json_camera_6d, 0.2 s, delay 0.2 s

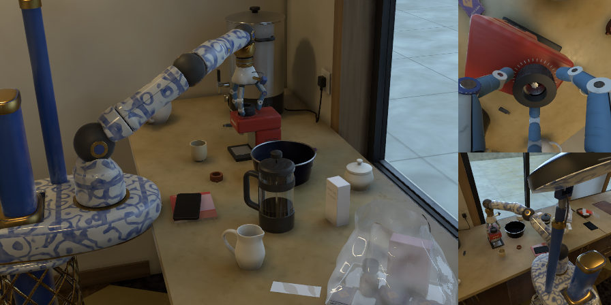R 59 -154 2107, 5 91 40, -98 12 -16, 68, tips 0 -42 147, 37 21 146, -36 21 146. Base. Camera 877, -4 -92 -40
{"arm": {"position": [0.059, -0.154, 2.107], "rotation": [0.190, 0.388, -0.902, -0.981, 0.118, -0.156], "gripper": 0.068, "thumb": [0.000, -0.042, 0.147], "index": [0.037, 0.021, 0.146], "middle": [-0.036, 0.021, 0.146]}, "base": [0.000, 0.000, 0.000]}

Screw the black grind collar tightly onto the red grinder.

{"arm": {"position": [0.059, -0.154, 2.107], "rotation": [0.191, 0.388, -0.902, -0.981, 0.118, -0.157], "gripper": 0.065, "thumb": [0.000, -0.039, 0.147], "index": [0.035, 0.020, 0.146], "middle": [-0.034, 0.020, 0.146]}, "base": [0.000, 0.000, 0.000]}
